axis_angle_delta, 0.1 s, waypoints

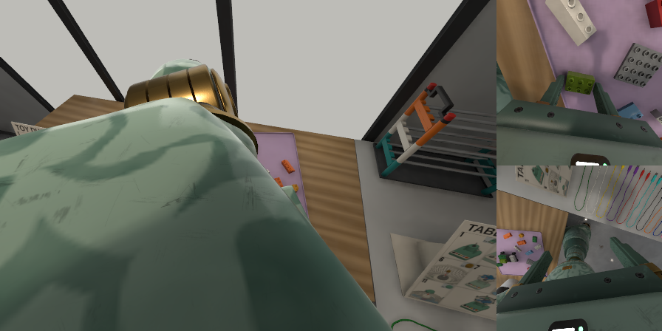R 391 -130 521, 0 0 -100, 0 -100 0, 110. L 54 320 26, 0 1 -100, 66 75 1, 55. Base. Head 73 55. Camera 61 69 687, 17 55 -82, 96 -29 0

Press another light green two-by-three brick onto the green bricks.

right position: 0.0 0.0 0.0; rotation: 0.35 -0.93 -0.09 0.2
left position: 0.0 0.0 0.1; rotation: 0.08 0.16 0.98 1.0; gripper: 5.5
base: 0.0 0.0 0.0
head: -0.6 0.1
